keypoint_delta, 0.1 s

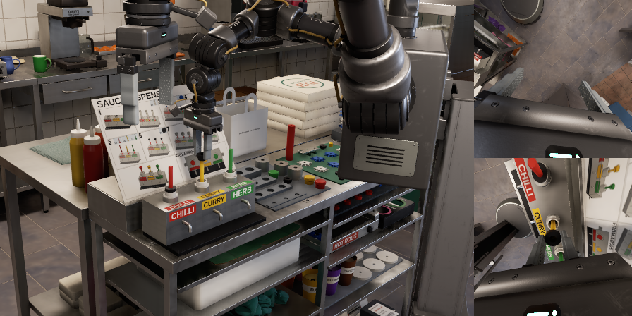R -78 531 1481, 0 100 0, -69 0 73, 30. L -123 223 825, 0 100 0, -30 0 -95, 110. Base. Camera 746, 1 34 94, 100 -3 0

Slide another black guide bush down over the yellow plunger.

R500518500496500503503500496 L500500500 B500500500
